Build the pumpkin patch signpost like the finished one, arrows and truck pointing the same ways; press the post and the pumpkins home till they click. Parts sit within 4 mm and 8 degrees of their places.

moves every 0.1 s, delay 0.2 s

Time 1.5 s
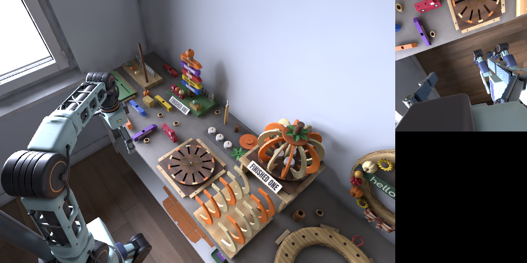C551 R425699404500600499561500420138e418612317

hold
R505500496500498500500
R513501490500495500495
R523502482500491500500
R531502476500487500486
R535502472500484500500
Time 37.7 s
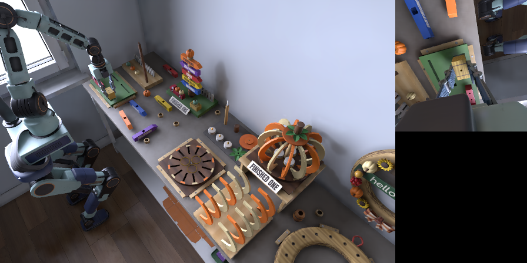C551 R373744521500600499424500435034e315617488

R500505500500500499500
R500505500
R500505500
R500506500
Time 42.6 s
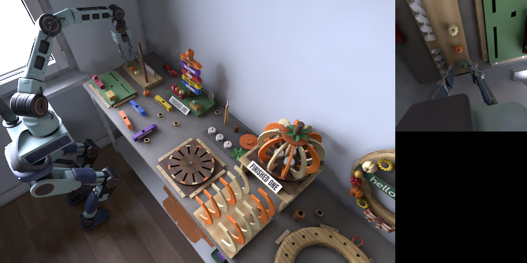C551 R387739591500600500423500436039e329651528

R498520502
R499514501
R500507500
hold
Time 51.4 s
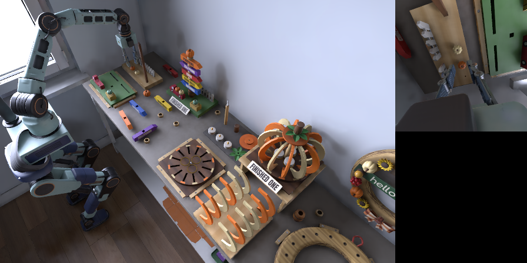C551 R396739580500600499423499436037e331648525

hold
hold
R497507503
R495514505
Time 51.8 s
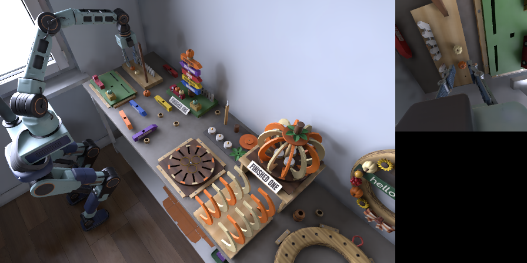C551 R396739580500600500423500436038e331648525

R495520505
R498520504
R499518502
R500513500
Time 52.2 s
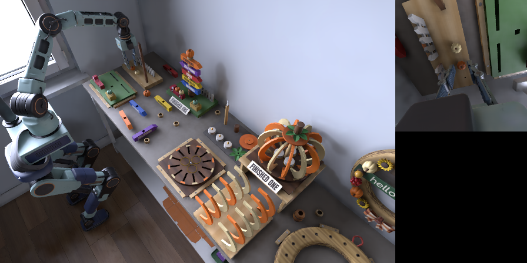C551 R395746582500600499423500436038e330650526

R500507500
hold
R500500500
R500500500500500500477
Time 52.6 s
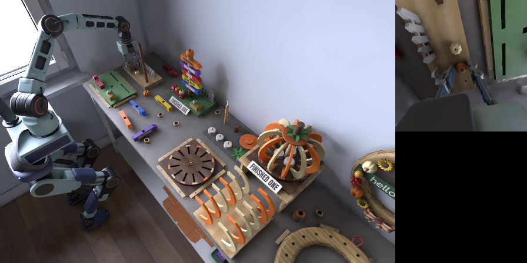C551 R395750582500600499423500436037e331652528

hold
hold
hold
hold
hold
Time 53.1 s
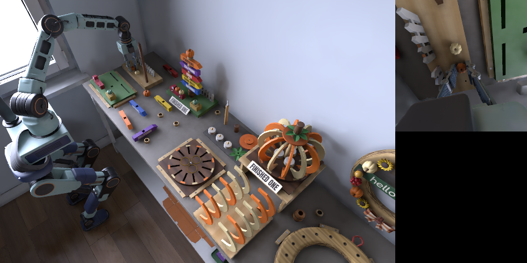C551 R395750582500600499423500436027e331652528

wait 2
R500491500
R500481500
R498472499
R494471496
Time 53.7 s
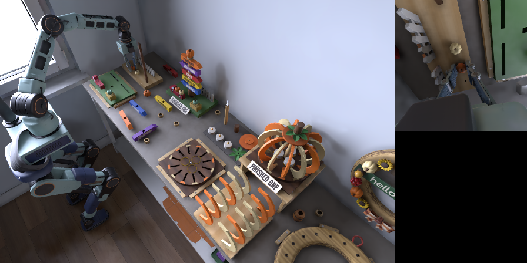C551 R395749582500600499423500436026e331652527

R481476485
R467486475
R460491471e465469477
R460493469e467473475
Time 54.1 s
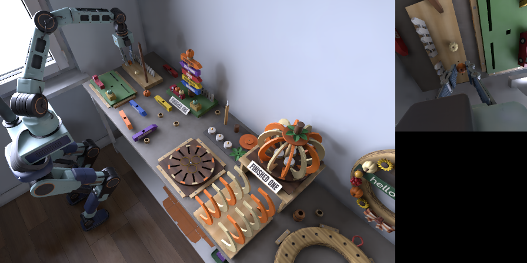C551 R391737579500600500423500436026e327644523

R459495469
R459495469
R458494469
R460495470
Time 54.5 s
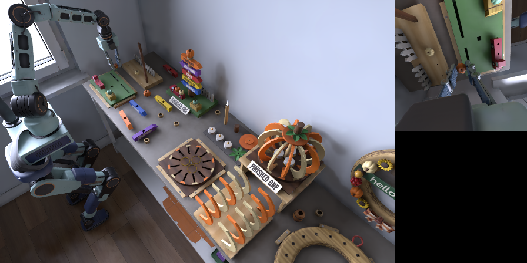C551 R373734566501600501423501436026e312630510

R463499472
R468505476498499501500
R479511485
R492514495
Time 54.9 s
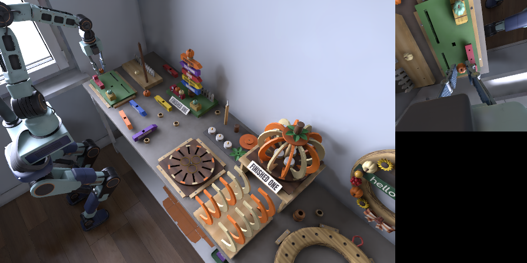C551 R356732552501600501423501436026e305620493

R498510499
hold
hold
hold
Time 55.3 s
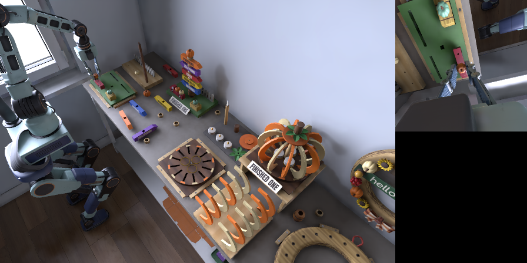C551 R350737548500600499424499435026e303619491

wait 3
R501501501
R501503501
R500505501
R499505501
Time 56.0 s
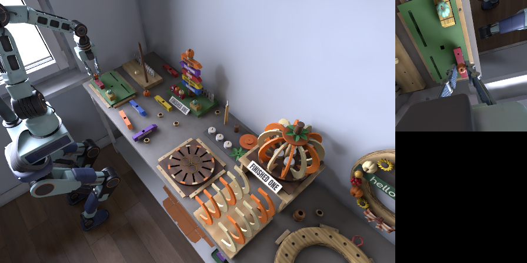C551 R350737548500600499424499435026e303619491

R500505501
R500506500
R500506499
R500505500
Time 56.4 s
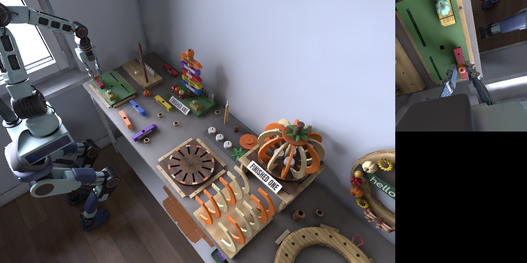C551 R350739549500600499424499435026e303620493

R500505500
R500506500
R500506500
R500506500
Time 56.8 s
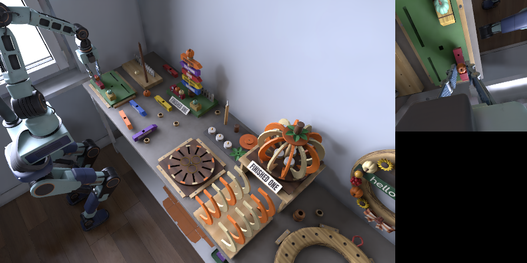C551 R350742549500600499424499435026e303620494

R500505500
R500505500
R500508500
R500509500500501499500
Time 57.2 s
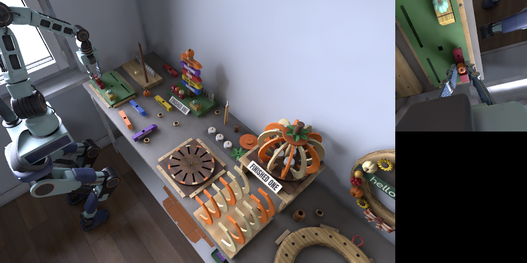C551 R350743549500600499424499435026e303621496

R500501501500500500500
hold
R500501500500500500500
hold
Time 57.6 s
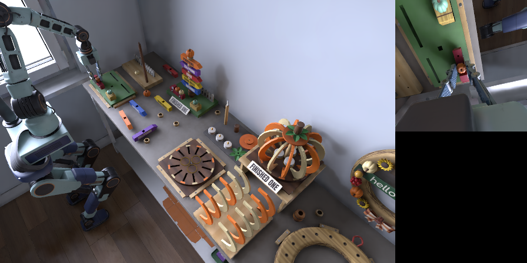C551 R350744549500600499424500435026e303621495

hold
hold
R500501500500500500511
hold
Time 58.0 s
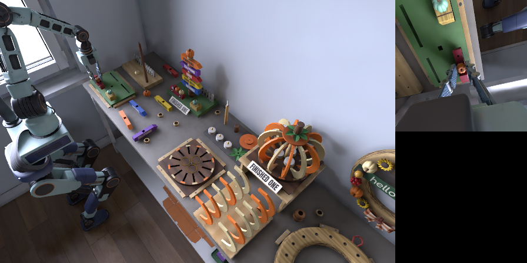C551 R350744549500600500423500436026e303621495

hold
hold
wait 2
R500490500
R501480500
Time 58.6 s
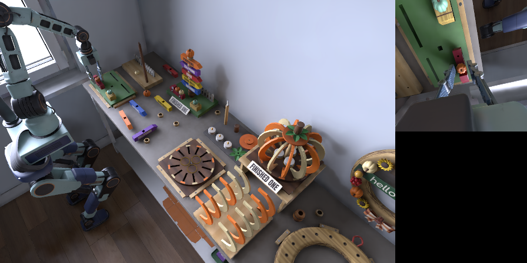C551 R350744549500600500423500436037e303621496

R506471502
R514470504
R528483510
R540498515
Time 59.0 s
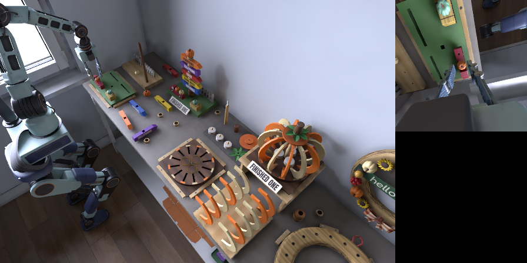C551 R351736549500600500423500436037e304619491

R546507517
R546508517
R547507517
R546507517
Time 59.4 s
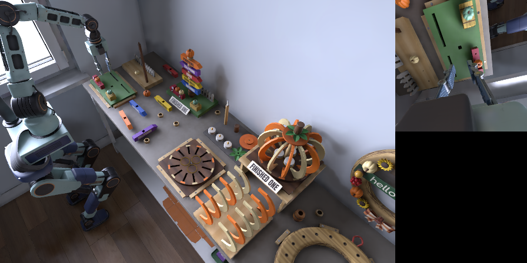C551 R367733555500600499424499436037e310623500

R547507516501501499500
R545507517
R542506515
R537506514
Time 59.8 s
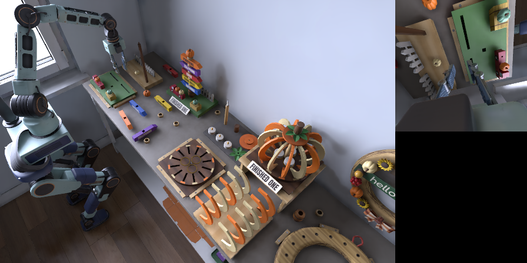C551 R387736562500600499423499436037e322633513

R529504510
R519503507
R509501503
R503500501
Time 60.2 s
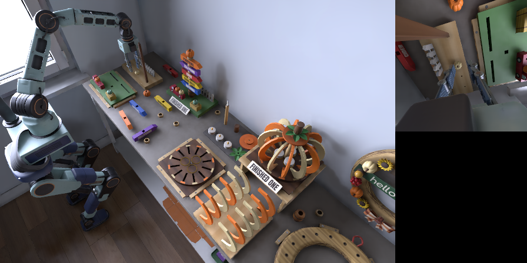C551 R403739568499600499423499436037e334643520

hold
hold
hold
hold
hold
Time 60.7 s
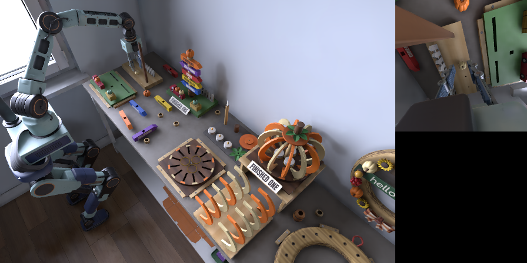C551 R405739569500600500423500436037e336645521

R497507503
R494514506e495506507
R494519507e495508508
R497520505e498508506
R498518501
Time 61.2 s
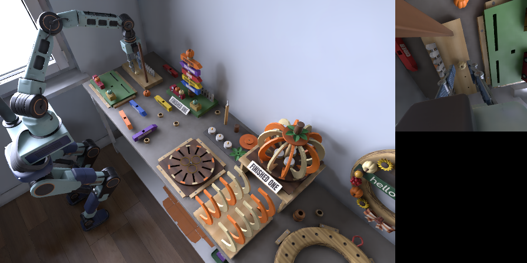C551 R404742570500600499423500436037e335646522

R499514500
R500507500
hold
hold
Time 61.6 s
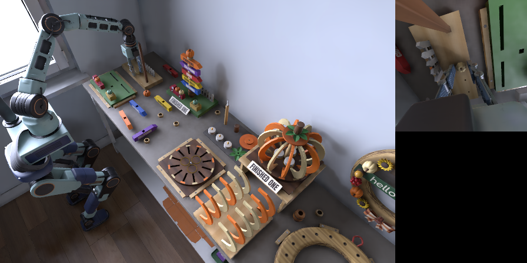C551 R403750571500600499423500436037e335649524

R500500500500500500477
hold
hold
hold
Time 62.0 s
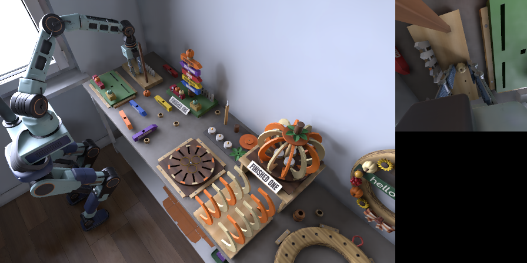C551 R403750571500600499423500436035e335649524

hold
hold
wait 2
R500491500
R499481500
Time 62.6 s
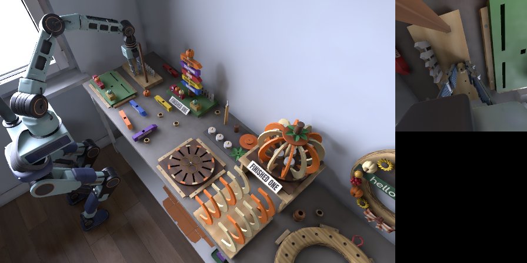C551 R403750571500600499423500436026e335649524

R498472499
R494470496
R480476487
R465485479
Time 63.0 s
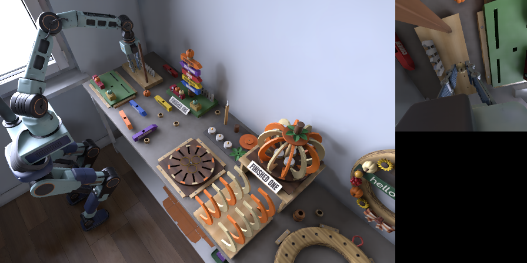C551 R402741571500600500423500436026e334646522

R457491475
R455493473499499500500e465472474
R455494473e468475473
R456495473
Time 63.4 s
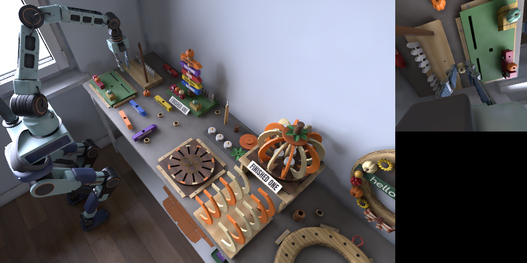C551 R387735562501600500423501436026e323634514

R456495473
R456495473
R459499476
R465504479
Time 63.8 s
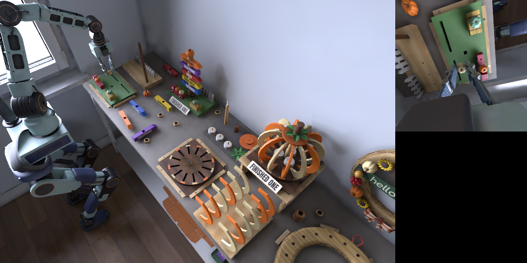C551 R368732550501600500423501436026e311622499

R478511487
R491514495
R499510500
R500503500499500500500
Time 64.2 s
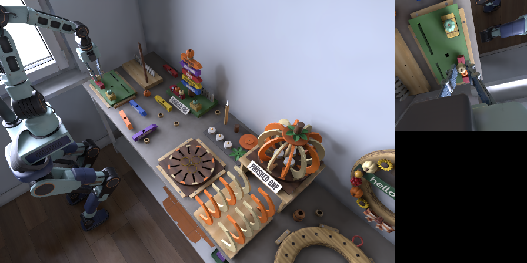C551 R355735542501600500424501436026e307616486

hold
hold
hold
hold
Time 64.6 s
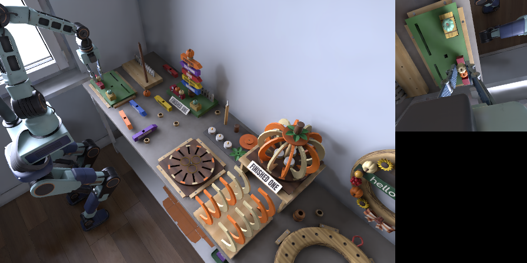C551 R355736542501600499424500436026e306617488

hold
R500502500
R500504501
R501505501
R501505500501500500500
R500506500
R499506500
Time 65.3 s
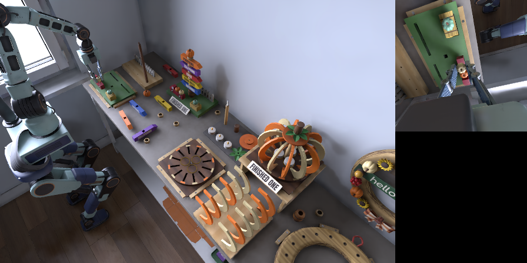C551 R355738543501600499423500436026e306618489

R500505500
R500505500
R500506500
R500506500
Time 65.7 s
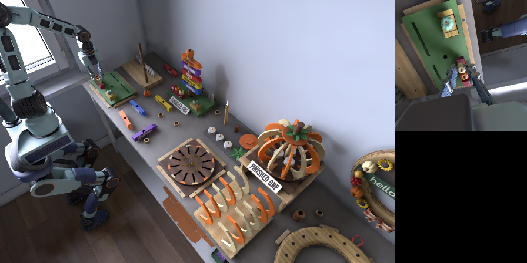C551 R355740542501600500423500436026e306618490

R500505500
R500505500
R500506500
R500506500
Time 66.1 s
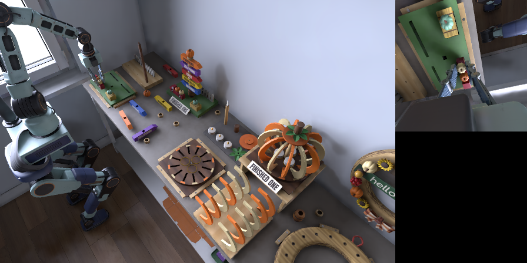C551 R355743542501600500423500436026e306619492

R500507500
R500510500
R500501501
hold
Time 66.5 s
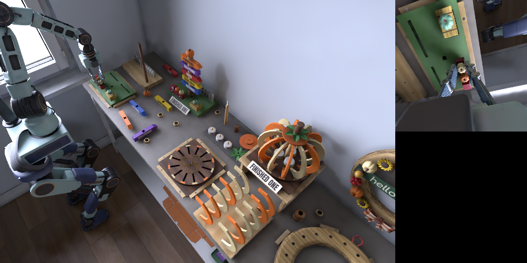C551 R355744543501600500423500436026e307619493

R500501500
hold
hold
hold
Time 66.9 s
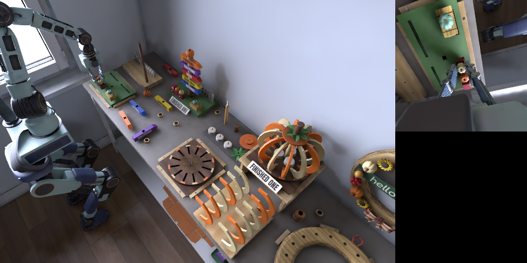C551 R355744543501600500423500436026e307619493

R500501500500500500511
R500501499
hold
hold
hold
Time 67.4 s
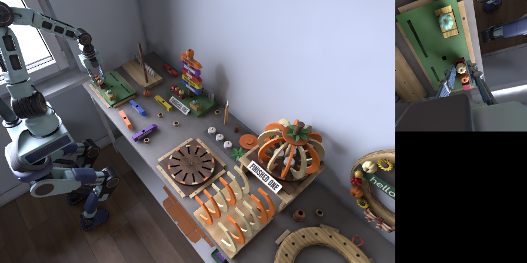C551 R355744542501600500423500436037e307619493

hold
R500488500
R501477501
R505471505500496500500
R509471511499491500505
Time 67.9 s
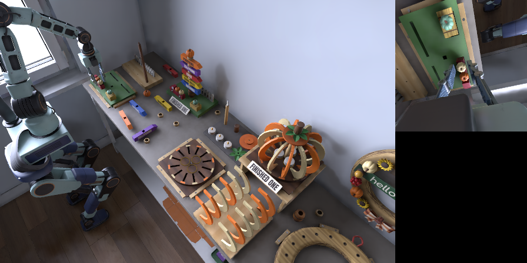C551 R355740543501600500423501436037e307618491

R514481516499486500500
R518494521500482500511
R519502523500481500500
R519502523500481500509
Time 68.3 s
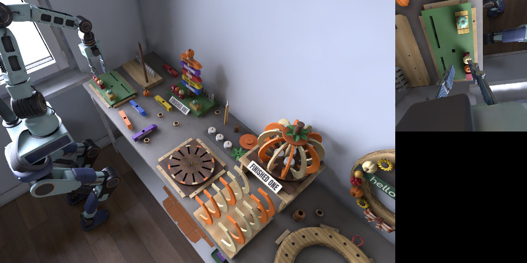C551 R360730548501600499435500424044e308617489

R519502522501482500500
R519502522501482500509
R519502523501482499500
R519502523501481499509
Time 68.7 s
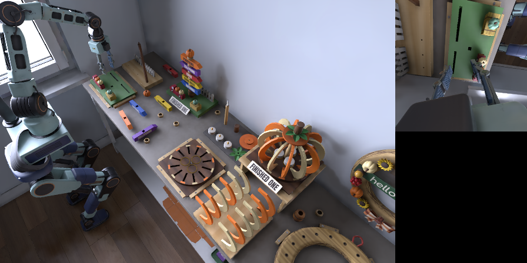C551 R368732558500600499459499409059e313623500

R519501522500481500500
R519501522500482500509
R519502523501482500500
R519501523501481500508
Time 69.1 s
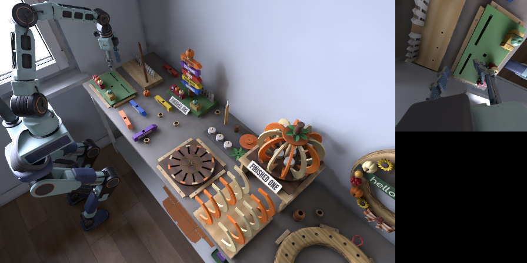C551 R377732568500600499487499401073e319629508

R520501523501481499500
R519502522501482499509
R519502522501482500500
R520502523501481500509
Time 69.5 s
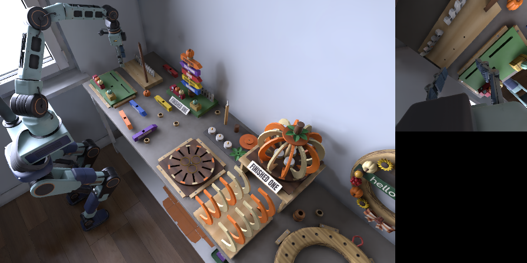C551 R385733578501600499516499401086e328636515

R519502522501481500500
R519501522501482500508
R518501521501483499500
R517501520500484499504
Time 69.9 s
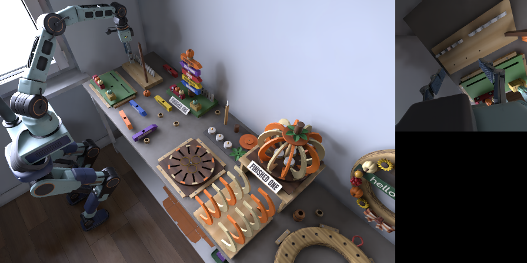C551 R393734588500600500544500410101e337645521

R513501515500488500500
R509502510501492500500
R504500505
hold
